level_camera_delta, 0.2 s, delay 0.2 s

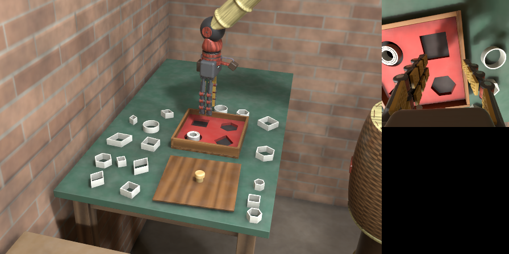R 83 716 1412, 0 100 0, 37 0 93, 64. Base. Camera 1601, 1 50 87, 100 -2 0

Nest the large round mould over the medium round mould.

R540509581501500500500 B500500500
